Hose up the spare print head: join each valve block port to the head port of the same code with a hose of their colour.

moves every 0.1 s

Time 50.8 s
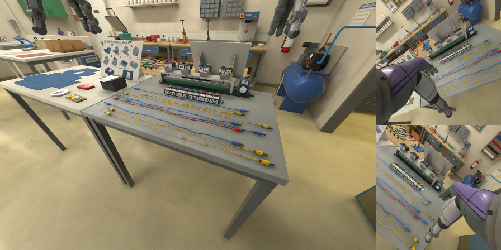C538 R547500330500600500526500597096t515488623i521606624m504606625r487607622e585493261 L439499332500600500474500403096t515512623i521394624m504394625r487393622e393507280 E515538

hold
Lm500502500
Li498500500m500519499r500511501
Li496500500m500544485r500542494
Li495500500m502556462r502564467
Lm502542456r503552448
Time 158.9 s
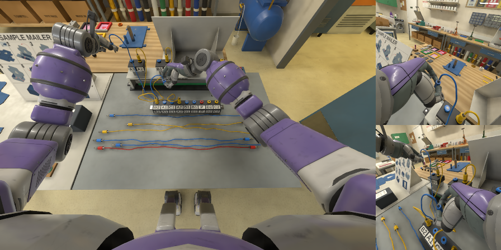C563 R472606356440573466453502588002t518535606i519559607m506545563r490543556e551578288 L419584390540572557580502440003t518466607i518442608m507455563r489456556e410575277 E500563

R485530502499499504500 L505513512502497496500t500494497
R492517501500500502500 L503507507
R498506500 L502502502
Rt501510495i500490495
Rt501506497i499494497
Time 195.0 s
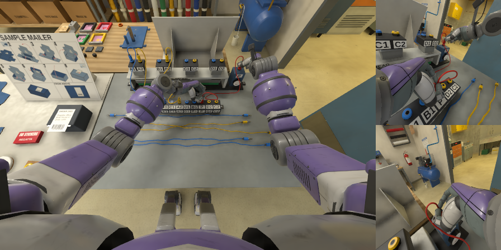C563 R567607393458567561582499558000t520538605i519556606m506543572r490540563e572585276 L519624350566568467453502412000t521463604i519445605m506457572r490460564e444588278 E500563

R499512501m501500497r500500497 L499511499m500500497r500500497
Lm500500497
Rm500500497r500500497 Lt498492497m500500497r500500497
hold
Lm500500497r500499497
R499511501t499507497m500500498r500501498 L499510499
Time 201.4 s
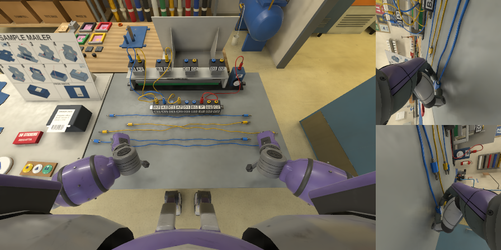C563 R593639295571571504491503600014t517527606i517566607m506544574r490540566e612567227 L417639292430571492509497400014t517473606i517433607m506456574r490460566e393579233 E500563

Ri499503503 Li499499502
Rt501503500i500499502 Lt500497500i500502501
Rt501505500i501496501 Lt500495500i500504501
Ri501495500
Rt500503500i501495500 Li500505500
Rt500502500i501495500 L499503498t500498500i500505500
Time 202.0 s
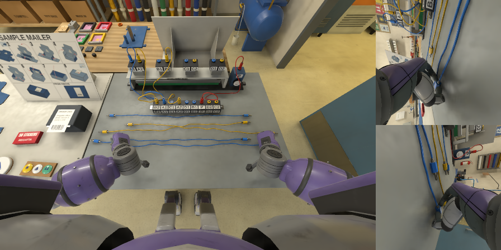C563 R593639296571571504491503600008t518531606i518563608m506544574r490540566e612567227 L417639292430571492509497400008t517469606i518435607m506456574r490460566e393579233 E500563

Ri501495500
Rt500502500 Lt500498500i500505500
Rt500503500i500496501 Lt500498500
Rt500501500i500500501 Lt500498500i500504500
Rt501503498i501496499m500500499r500500499 Lt500501500i500500501
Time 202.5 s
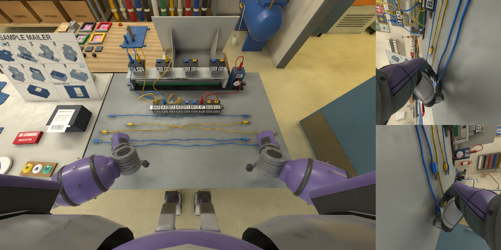C563 R593639296571571504491503600004t517533607i518560608m506544574r490540566e612567227 L417639292430571492509497400003t517466606i518439607m506456574r490460566e393579233 E500563

Rt501507496i501492496m500500497r500500497 Lt501497498i501505498m500500499r500500499
Rt501511494i502489494 Lt502492496i502509496m500500497r500500497
Rt501510495m500500497r500500497 Lt501488494i502512494
Rt501511494i502488494m500500497r500500497 Lt501489495m500500497r500500497
Rm500500497r500500497 Lm500500497r500500497
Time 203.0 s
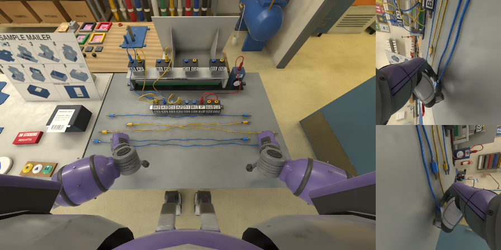C563 R593639296571571504491503600003t517534606i518560607m507544570r490540562e612567227 L417639292430571492509497400003t517465606i518439607m507456571r490460563e393579233 E500563

Rm500500497r500500497 Lm500500497
Rm500500497r500500497 Lm500500497r500500497
Rt502513493i503486493m500500497 Lt502487493i503514493m500500497r500499497
R500503497t502517491i503483491m500500497r500501498 L500503498t502483490i503517490m500500497
Rt503517490i504482490m500500497r500501498 L500503497i503518490m500500497r500499498
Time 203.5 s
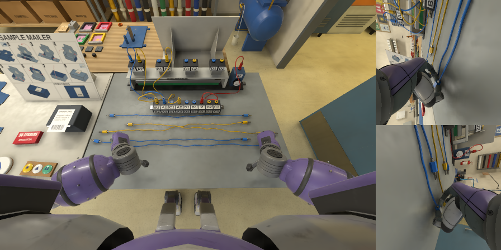C563 R593639296571571504491503600002t517535606i520559607m507544565r490541558e612567227 L417639293430571492509498400001t517464606i521440607m507456566r490459558e393579233 E500563

R499504495t502518489 Lt502483490m500500497r500499498
R500504495m500501498r500501499 L501504495m500499498
hold
Li502518490m500499499r500499499
Rr500501499
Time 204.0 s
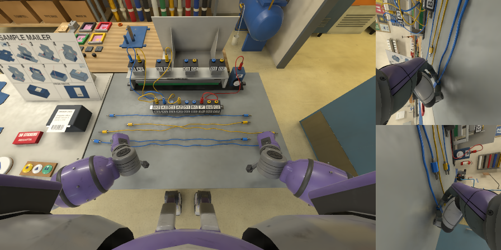C563 R593639295571571504491503600002t517535606i518559607m507545563r490542557e612567226 L417639292430571492509498400001t517464606i520440607m507455563r490458556e393579233 E500563

hold
hold
hold
R499489499500500501500t503517490 L500489500
R497474501t502515491i503485492 L500474502500500499500t502485491i503516492
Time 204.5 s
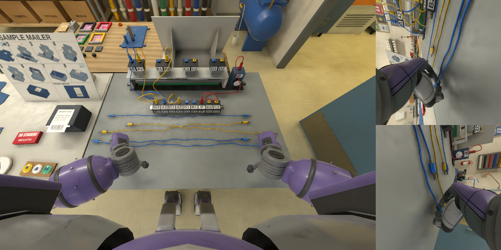C563 R593638294570571504491503600002t517535606i518559607m507545563r490543556e613566226 L417638291430571491509496400002t517465606i518441608m507455563r490457556e392578232 E500563

R495459506500499502500t502513492i503487493 L499459506502499497500t502486492i503514493
R493452510498499505500t501509495i502491496m500500499r499501499 L497452511503498496500t501491495i502510495m500500499r500499499
R492449521498499506500t500506496i501494497e512473518 L495449522503497495500t500494497i501506497e488483516
R492450531498499507500t500507496i501493497 L493451532504496494500t501493496i502507496e491485522
R491451537498499507500t501506497i501494497 L492452539504496494500t501494497i501506497
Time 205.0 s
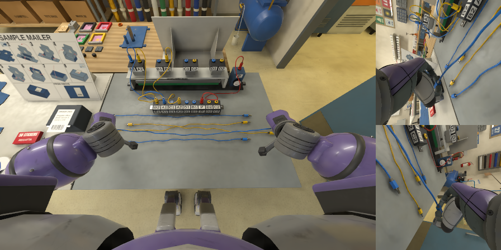C563 R589613303563577504489504599003t518534606i518558607m507545562r489544555e619554233 L415613301436577493513501401002t517465607i518441608m507455562r490456555e386570239 E500563

R491452537497499508500t501505497i501495497r500500501 L493452541504496493500
R490450532497498510500m500500501 L494450539505496491500
R489450526497498512500 L496450535507495490500r500500501
R488448522496497515500i501496498 L500448530509493487500
R487450522494497518500 L505449527510492484500e508498528
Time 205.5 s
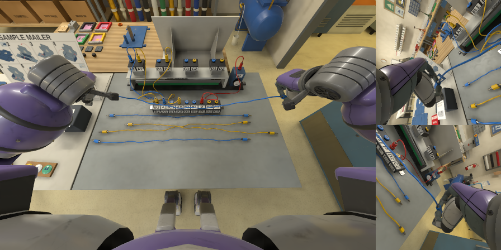C563 R583586319546589501484507598003t518534606i519558607m507545563r489544556e619550244 L414586321452588497524509403002t518465607i518441608m507455562r490456556e388567252 E500563

R488460534494497518500t500507497i501494498 L509459532510493484500
R487472547495496518500t500505498i500496498 L510472542510493485500
R487483552495496517500i500495498 L511484551509492485500t500494496m500500501
R486489551495497517500 L512490557510492484500t500492495i501507496
R484497547496497518500t500507497i501494497 L514498558511492484500t501491495i502508496
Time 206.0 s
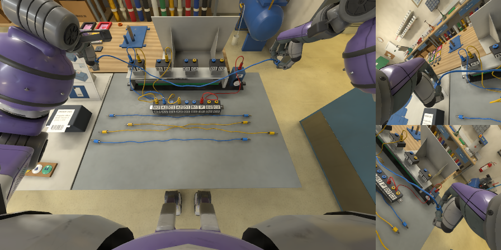C563 R573571345512599492474511596003t518534606i518558607m507545563r489544556e608556267 L422572348484598509543516411002t518465606i518441608m507455563r490456556e399570271 E500563

R481504543496497519500t501508496 L515504556512491483500t501490494i502509495
R472511535495496521500t501509496i502492496 L519507552512491481500t501488494i502510495e529508520
R460516528494496522500t501510495i502491495 L522508548513490480500t501487493i501512493e529508516
R451518516494497522500t501512494i502490494 L523507538513490481500
R445519506495497521500i501489494 L523507528513490482500t502487493
